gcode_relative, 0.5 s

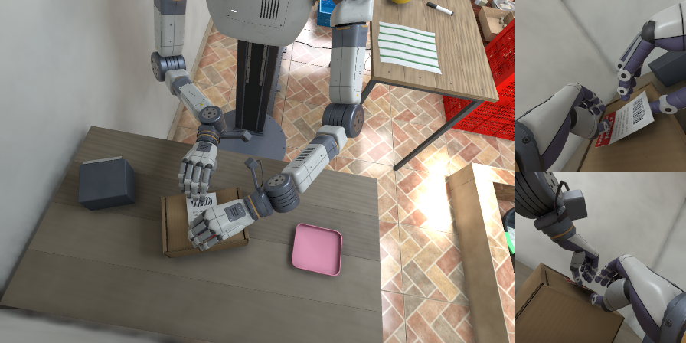R 586 -47 913, 87 3 -49, 49 2 87, 23, tips 16 26 125, 21 64 126, 4 64 125, -12 65 121, -27 67 109. L 675 -30 903, 36 -52 -78, -45 64 -63, 17, tips 16 -32 123, 21 -64 126, 4 -64 125, -13 -65 122, -27 -67 109. Base. Camera 819 74 1583, -44 1 -90, -16 98 9

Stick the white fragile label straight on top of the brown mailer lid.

T1 G91 G1 X-23.9 Y-9.0 Z10.6 A-0.1 B0.4 C0.2 S31.1
T2 G91 G1 X0.0 Y0.0 Z0.0 A0.0 B0.0 C0.0 S49.2
T2 M100 (thumb) -2.8 0.2 -0.1
